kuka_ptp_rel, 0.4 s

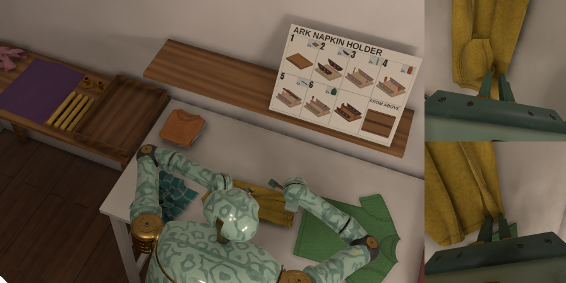R joints 95 37 -72 119 100 -119 20, 570 -128 24, 40 3 -92, 91 10 40, 14. L joints 107 33 -81 135 122 -127 61, 453 104 36, 28 2 -96, -96 -10 -28, 16. Torso joints 120. Base. Camera -483 -244 1648, 57 24 -78, 40 -92 1

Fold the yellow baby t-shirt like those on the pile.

R: PTP_REL {A1 4.73, A2 -1.70, A3 -3.64, A4 -8.02, A5 19.14, A6 -3.22, A7 -0.48}
L: PTP_REL {A1 -2.47, A2 0.32, A3 2.73, A4 -5.81, A5 8.46, A6 1.40, A7 -5.56}
SET_torso({t1 1.7})
